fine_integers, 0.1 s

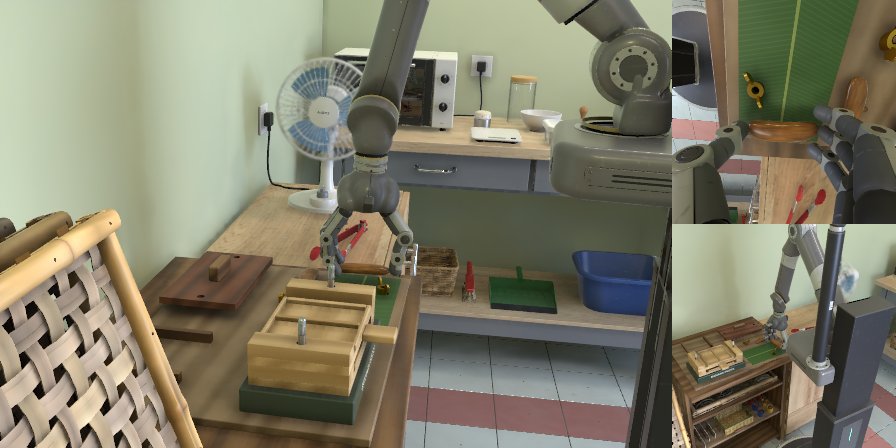R 479 18 52, 3 0 -100, 98 17 3, 94, tips 0 -60 176, 30 47 178, 0 57 178, -30 46 178. Base. Camera 185 1345 545, 24 -92 -30, -96 -26 3
47937,1837,5180,20055,23882,306,9440,0,-6033,17611,3034,4738,17829,0,5737,17815,-3034,4633,17816,0,0,0

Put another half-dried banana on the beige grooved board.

47732,3706,9870,20048,23867,339,7965,0,-5757,17595,3034,4963,17810,0,4805,17804,-3034,4833,17815,-5,0,1
